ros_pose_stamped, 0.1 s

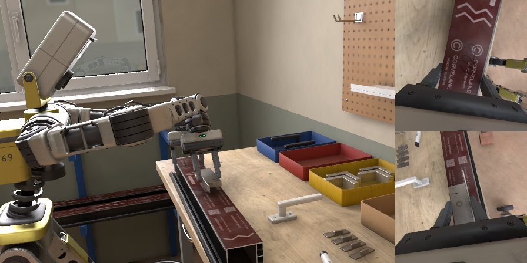R 475 -308 101, -2 -56 -83, -100 3 0, 43. L 478 -49 44, -1 -34 -94, -100 4 0, 78. Camera 216 -1276 476, 23 94 -24, 96 -25 -7
right_pose: {position: {x: 0.4747, y: -0.3079, z: 0.1011}, orientation: {x: 0.667, y: -0.684, z: 0.205, w: 0.213}}
right_gripper: {position: 0.0425}
left_pose: {position: {x: 0.4783, y: -0.0495, z: 0.0445}, orientation: {x: 0.684, y: -0.709, z: 0.118, w: 0.123}}
left_gripper: {position: 0.0780}

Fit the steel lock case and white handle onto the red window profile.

right_pose: {position: {x: 0.4732, y: -0.3086, z: 0.0974}, orientation: {x: 0.665, y: -0.686, z: 0.203, w: 0.213}}
right_gripper: {position: 0.0326}
left_pose: {position: {x: 0.4782, y: -0.0497, z: 0.0445}, orientation: {x: 0.684, y: -0.710, z: 0.116, w: 0.123}}
left_gripper: {position: 0.0677}
